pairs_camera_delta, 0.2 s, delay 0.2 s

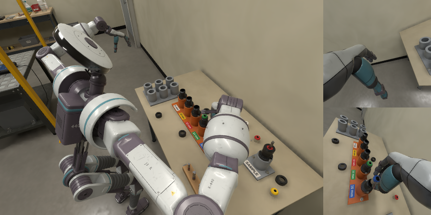R 289 78 922, 10 73 67, 15 -68 72, 23, tips 21 36 153, 34 80 154, 9 80 154. L -334 -512 1467, 10 73 68, -74 51 -44, 119, tips 22 14 152, 30 -130 154, 6 -130 154. Camera 916, -10 -73 -68

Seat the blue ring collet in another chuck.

R: position x=+2 y=+19 z=+15 rotation rx=+0.5 ry=+0.0 rz=-0.1 grip=-15 thumb thumb_x=+1 thumb_y=+12 thumb_z=-3 index index_x=-1 index_y=-6 index_z=-2 middle middle_x=+0 middle_y=-5 middle_z=-2 | L: position x=+0 y=+0 z=+0
